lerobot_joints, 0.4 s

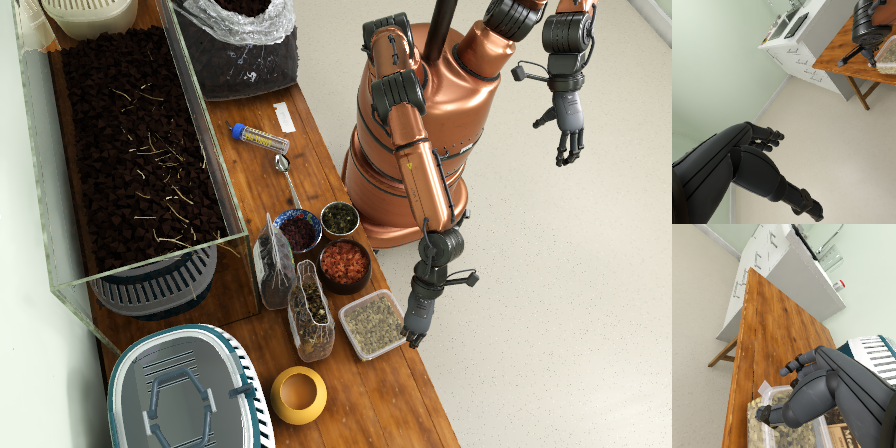R joints 14 55 5 62 -66 38 65, 676 -363 89, 1 -1 -100, 78 -62 1, 32, tips 13 8 105, 13 68 106, 5 37 63, -9 33 56. L joints -38 18 0 101 -49 50 60, 462 -14 330, 0 0 -100, -100 0 0, 81, tips 13 10 103, 18 -89 104, 3 -89 105, -11 -90 102. Torso joints 13. Camera 929 -712 1180, -44 23 -87, 35 93 7
{"right_j1.pos": 14.5, "right_j2.pos": 54.7, "right_j3.pos": 4.9, "right_j4.pos": 61.6, "right_j5.pos": -66.1, "right_j6.pos": 38.1, "right_j7.pos": 65.3, "right_grip.pos": 39, "right_thumb_x.pos": 12.8, "right_thumb_y.pos": 8.2, "right_thumb_z.pos": 104.8, "right_index_x.pos": 12.8, "right_index_y.pos": 67.9, "right_index_z.pos": 105.5, "right_middle_x.pos": 4.8, "right_middle_y.pos": 36.8, "right_middle_z.pos": 62.9, "right_ring_x.pos": -8.8, "right_ring_y.pos": 33.4, "right_ring_z.pos": 56.0, "left_j1.pos": -37.9, "left_j2.pos": 18.2, "left_j3.pos": -0.4, "left_j4.pos": 101.0, "left_j5.pos": -48.9, "left_j6.pos": 50.3, "left_j7.pos": 59.7, "left_grip.pos": 100, "left_thumb_x.pos": 12.6, "left_thumb_y.pos": 10.3, "left_thumb_z.pos": 103.3, "left_index_x.pos": 17.8, "left_index_y.pos": -89.0, "left_index_z.pos": 104.3, "left_middle_x.pos": 3.4, "left_middle_y.pos": -89.5, "left_middle_z.pos": 105.3, "left_ring_x.pos": -10.6, "left_ring_y.pos": -90.1, "left_ring_z.pos": 102.1, "t1.pos": 13.5}

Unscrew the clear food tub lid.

{"right_j1.pos": 14.5, "right_j2.pos": 56.8, "right_j3.pos": 3.5, "right_j4.pos": 61.6, "right_j5.pos": -67.3, "right_j6.pos": 35.8, "right_j7.pos": 66.9, "right_grip.pos": 24, "right_thumb_x.pos": 12.9, "right_thumb_y.pos": 16.5, "right_thumb_z.pos": 104.8, "right_index_x.pos": 12.8, "right_index_y.pos": 61.9, "right_index_z.pos": 105.6, "right_middle_x.pos": 5.4, "right_middle_y.pos": 36.7, "right_middle_z.pos": 62.8, "right_ring_x.pos": -7.8, "right_ring_y.pos": 33.4, "right_ring_z.pos": 55.8, "left_j1.pos": -37.9, "left_j2.pos": 18.2, "left_j3.pos": -0.4, "left_j4.pos": 101.0, "left_j5.pos": -48.9, "left_j6.pos": 50.3, "left_j7.pos": 59.7, "left_grip.pos": 100, "left_thumb_x.pos": 12.6, "left_thumb_y.pos": 10.3, "left_thumb_z.pos": 103.3, "left_index_x.pos": 17.8, "left_index_y.pos": -89.0, "left_index_z.pos": 104.3, "left_middle_x.pos": 3.4, "left_middle_y.pos": -89.5, "left_middle_z.pos": 105.3, "left_ring_x.pos": -10.6, "left_ring_y.pos": -90.1, "left_ring_z.pos": 102.1, "t1.pos": 13.5}
